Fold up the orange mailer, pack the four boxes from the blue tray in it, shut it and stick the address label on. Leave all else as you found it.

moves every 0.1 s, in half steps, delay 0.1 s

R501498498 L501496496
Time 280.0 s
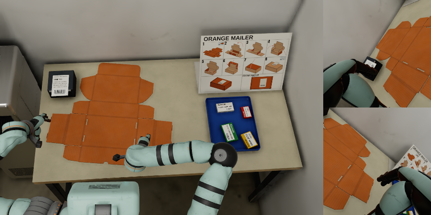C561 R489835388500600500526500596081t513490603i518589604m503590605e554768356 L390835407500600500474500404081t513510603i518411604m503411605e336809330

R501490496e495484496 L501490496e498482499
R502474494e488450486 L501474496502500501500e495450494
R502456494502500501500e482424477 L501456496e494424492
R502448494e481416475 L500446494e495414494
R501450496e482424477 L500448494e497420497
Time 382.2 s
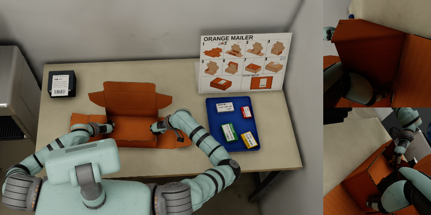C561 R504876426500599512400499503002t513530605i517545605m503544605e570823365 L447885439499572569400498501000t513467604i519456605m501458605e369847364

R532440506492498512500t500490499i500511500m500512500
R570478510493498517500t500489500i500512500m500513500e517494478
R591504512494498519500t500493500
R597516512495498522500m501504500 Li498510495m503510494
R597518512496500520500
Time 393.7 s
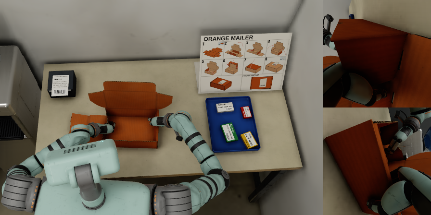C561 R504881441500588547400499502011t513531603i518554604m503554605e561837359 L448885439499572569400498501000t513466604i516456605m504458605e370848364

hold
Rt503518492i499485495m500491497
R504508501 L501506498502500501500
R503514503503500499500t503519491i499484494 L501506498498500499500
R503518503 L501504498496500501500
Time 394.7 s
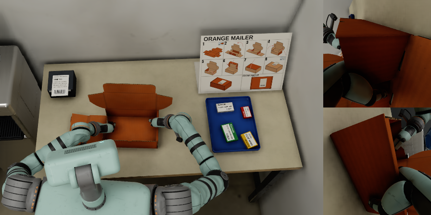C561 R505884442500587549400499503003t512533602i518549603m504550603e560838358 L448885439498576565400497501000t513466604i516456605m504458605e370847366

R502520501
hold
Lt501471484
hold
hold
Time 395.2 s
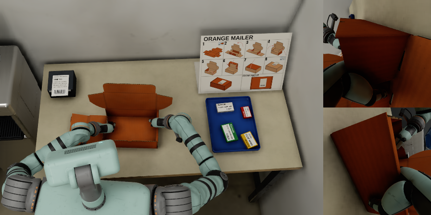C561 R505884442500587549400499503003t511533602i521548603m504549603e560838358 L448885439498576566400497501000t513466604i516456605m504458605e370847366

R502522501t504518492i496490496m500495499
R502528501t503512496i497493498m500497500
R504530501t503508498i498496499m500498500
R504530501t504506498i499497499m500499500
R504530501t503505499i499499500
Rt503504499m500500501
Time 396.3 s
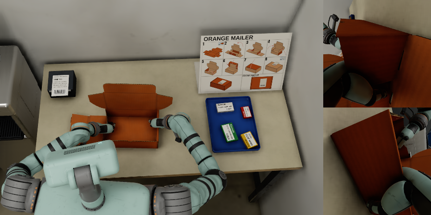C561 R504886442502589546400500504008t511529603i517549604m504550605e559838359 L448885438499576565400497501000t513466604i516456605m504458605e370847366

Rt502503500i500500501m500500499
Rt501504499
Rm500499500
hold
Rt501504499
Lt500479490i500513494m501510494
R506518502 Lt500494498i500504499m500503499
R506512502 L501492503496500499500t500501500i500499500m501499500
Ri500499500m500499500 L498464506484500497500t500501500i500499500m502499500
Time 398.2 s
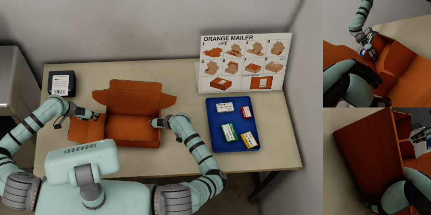C561 R505886442501588547400500503008t513529604i517549605m504549605e559839359 L427866436517597518401517503028t513481604i518441605m504441605e354829375

L406526491479502481500
L414536492481504481500
L427550492485504483500
Rt500504499 L461570496490502486500
L492578498495500490500
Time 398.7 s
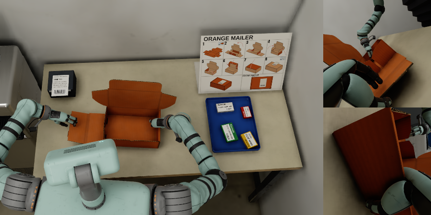C561 R505886442501588547400500503008t513529604i517549605m504549605e559839359 L405877433535594501406535501028t513481604i518441605m504441605e348830367

L504548499
L505514497
Rt501505499 L504500499
hold
R503510499504498499500
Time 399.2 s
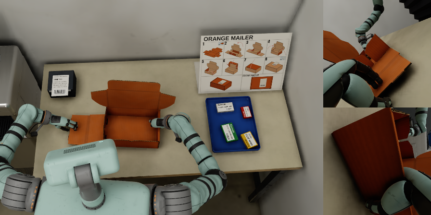C561 R504886442502588547400501503008t513528604i517549605m504549605e559839359 L405886433538593500407538501028t513481604i518441605m504441605e353835368

R503510499504498495500 Lm500499500
R501510498503498490500
R501510498502498492500t500504499
hold
Lm500501500
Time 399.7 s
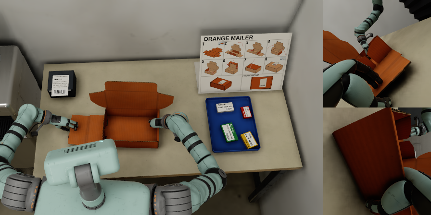C561 R504886442507588547400507503008t513529604i517549605m504549605e559838360 L405886433538593500407538501029t513481604i518441605m504440605e353835368

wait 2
L503502499
L507506498
L515502499
L524500497
L526494498
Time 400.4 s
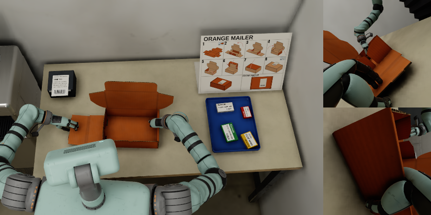C561 R504886442507588547400507503008t512529604i517549605m504549605e559838360 L406886433538593500407538501027t513481604i518441605m504441605e354835368

L523488499t499501501
hold
Lt500499500
hold
hold
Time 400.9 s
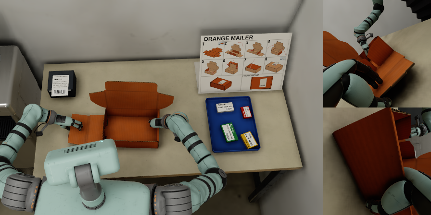C561 R504886442507588547400506503008t512529604i517549605m504549605e559838360 L410885433538593500407538501028t513481605i518441605m504441605e355836368

L503496499
Lm500501500
L504494499i500504500m500505500
L508490501
L511486499i500504500m500505500
L511484499500498500500i500504500m500505500
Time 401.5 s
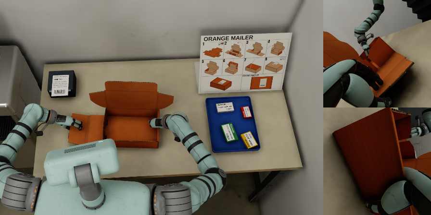C561 R504886442507588547400506503008t512529604i517549605m504549605e559838360 L411884433538593500407538501024t513481604i518444605m504445605e354836368

L511486499i500504500m500505500
L511486499i500504500m500505500
L511486499i500504500m500505500
L511486499i500504500m500505500
L511484499i500505500m500506500
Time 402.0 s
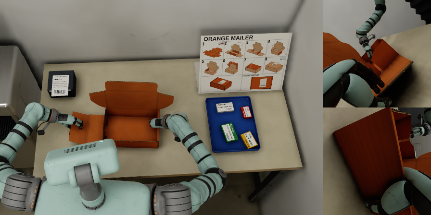C561 R504886442507588547400506503008t512529604i517549605m504549605e559838360 L414880433538593501407538500017t513481604i518450605m504452606e354835368

L511484499i500505500m500505500
L513488500i500505500
L517492499t500498500m500501499
L519492500499500504500t501490498i500504498m500503498
L517488499500500506500t501483496i499507496m500504497
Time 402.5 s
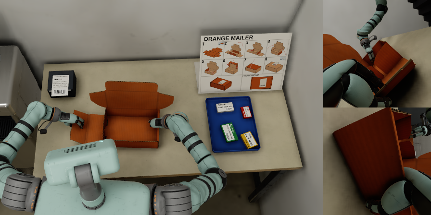C561 R504886442507588547400506503008t512529604i517549605m504549605e559838360 L417878433537593500407537500011t513481604i518457605m504458605e354835369

L519476500500500519500t502481494i499509495m500505497
L527462500500500534500t501487496i499506497
L538454499499500544500t501487496i500506497m501506498
L547450498499500548500t501486496i500507497
L555450499499500550500
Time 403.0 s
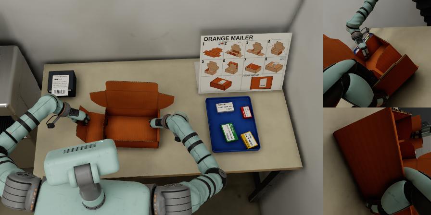C561 R504886442507588547400506503008t512529604i517549605m504549605e559838360 L424870433510600500400510500000t513473603i518461603m504461604e352827376

L561454500499500550500t501485495i498507498m500506497
L565462500500500546500t501484495m500507497
L567470500500500540500i498508497
L567478500500500527500
L565484500
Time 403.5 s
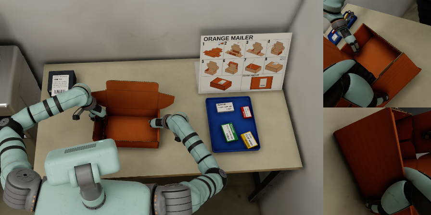C561 R504886442506588547400506502008t513529604i517549605m504549605e559838360 L439860433468595500405468500000t513473604i516462604m506462605e367812397

L557490499
L551496499500500500500
L535500501t502484494m498508496
hold
hold
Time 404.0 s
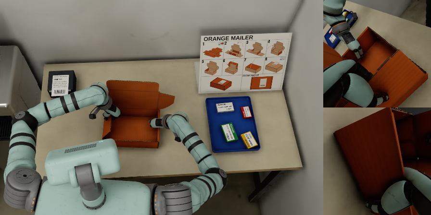C561 R505886442506588547400506502008t512529604i517549605m504549605e559838360 L452859433465594500406465500000t513472604i516462604m505462605e380810403

L496496499t502485495i501509496
L479494500t501493498i500504498m500504498
L458492501t500501500i501500500m501500500
L439492500499498496500t500501500i501499500m500499500
L429490498499500489500t500501500i500498500m500498500e432510468
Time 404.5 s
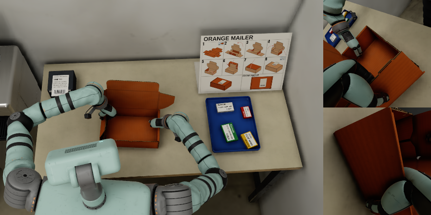C561 R505886442506588547400506502008t512529604i517549605m504549605e559838360 L446858433466594500406466500001t513474604i515461604m505461606e376809402

L425478504500500475500t500501500i500497500m500498500
L422468507500500460500t500502500i499496500m501497500
L413470508501500452500t500509500i500487501m500490500
L408482511499500451500t500513500i500484501m500483499
L403506515499500456500t500517500i501477501m499479499
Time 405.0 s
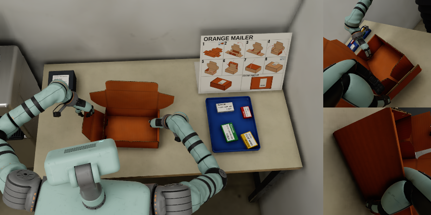C561 R504886442507588547400506503008t512529604i517549605m504549605e559838360 L425852434498600501400498500015t513480604i515453604m505452606e354813388

L409534517499500462500t500517500i501480501m500480499
L441566515500500468500t500516501i501479501m499481500
L480588510500500473500t500509500i501486500m499487500
L521584507501500477500t500503500i501491500m498491500
L551564504500500479500t500498500i501497500m499497500
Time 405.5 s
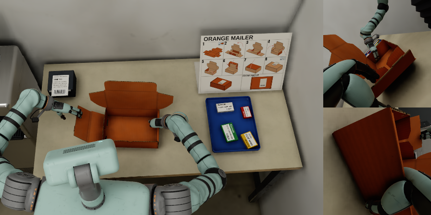C561 R504886442507588547400507503008t512528604i517549605m504549605e559838360 L410867438531595500405531500065t513502605i517424605m504424606e348824374

L561520500499498483500t500497500
L557482499500498487500
L555472499
L555476499
L559482500
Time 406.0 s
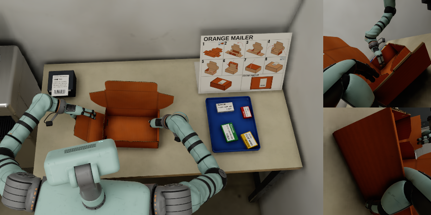C561 R504886442507588547400507503008t512528604i517549605m504549605e559838360 L426869438542591500409542499064t513499605i518422606m503422606e357832375

L563488499
L566494498
L567500500
L559506500
L551508499
